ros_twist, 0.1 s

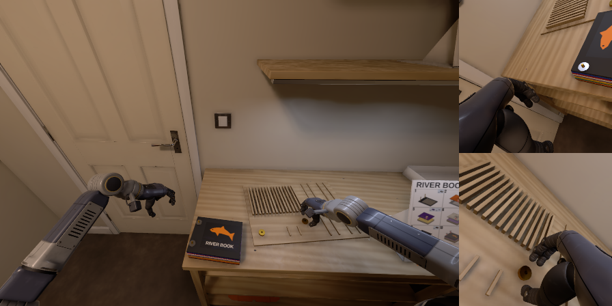R 486 -384 49, 0 0 -100, 100 -3 0, 39, tips 15 20 124, 24 73 125, 6 74 125, -10 40 66, -21 39 59. L 553 210 117, 0 0 -100, -66 75 0, 63, tips 15 -8 124, 23 -86 125, 6 -86 125, -10 -40 66, -21 -39 59. Base. Camera 121 -10 665, 82 -9 -57, -11 -99 0

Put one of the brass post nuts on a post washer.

right_twist: {linear: {x: 0.024, y: 0.000, z: -0.076}, angular: {x: 0.00, y: 0.00, z: 0.00}}
right_gripper: {position: 0.039}
right_thumb: {thumb_x: 0.000, thumb_y: 0.000, thumb_z: 0.000}
right_index: {index_x: 0.000, index_y: 0.000, index_z: 0.000}
right_middle: {middle_x: 0.000, middle_y: 0.000, middle_z: 0.000}
right_ring: {ring_x: 0.000, ring_y: 0.000, ring_z: 0.000}
right_little: {little_x: 0.000, little_y: 0.000, little_z: 0.000}
left_twist: {linear: {x: 0.000, y: 0.000, z: 0.000}, angular: {x: 0.00, y: 0.00, z: 0.00}}
left_gripper: {position: 0.063}
left_thumb: {thumb_x: 0.000, thumb_y: 0.000, thumb_z: 0.000}
left_index: {index_x: 0.000, index_y: 0.000, index_z: 0.000}
left_middle: {middle_x: 0.000, middle_y: 0.000, middle_z: 0.000}
left_ring: {ring_x: 0.000, ring_y: 0.000, ring_z: 0.000}
left_little: {little_x: 0.000, little_y: 0.000, little_z: 0.000}
cmd_vel: {linear: {x: 0.000, y: 0.000}, angular: {z: 0.00}}
